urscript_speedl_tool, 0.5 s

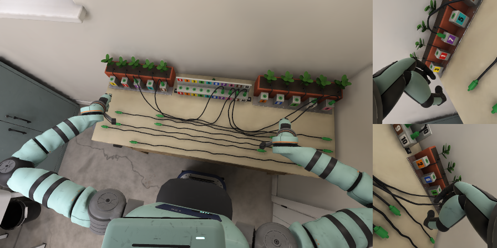R 336 814 194, 37 93 -4, 19 -4 98, 11, tips 14 23 91, 14 56 92, 6 36 62. L -472 813 347, -36 93 10, -19 4 -98, 10, tips 15 -23 90, 14 -55 91, 6 -36 62. Base. Camera 940, -10 96 28, 99 10 0

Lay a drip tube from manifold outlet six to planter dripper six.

speedl(in_tool([0.036, -0.002, 0.090, 0.02, -0.01, -0.01]), a=5) # right
rq_move(221) # right
set_thumb([0.000, 0.000, 0.000]) # right
set_index([0.000, 0.000, 0.000]) # right
set_middle([0.000, 0.000, 0.000]) # right
speedl(in_tool([0.037, 0.002, 0.090, -0.02, 0.01, 0.01]), a=5) # left
rq_move(223) # left
set_thumb([0.000, 0.000, 0.000]) # left
set_index([0.000, 0.000, 0.000]) # left
set_middle([0.000, 0.000, 0.000]) # left
set_base([0.000, 0.000, 0.000])
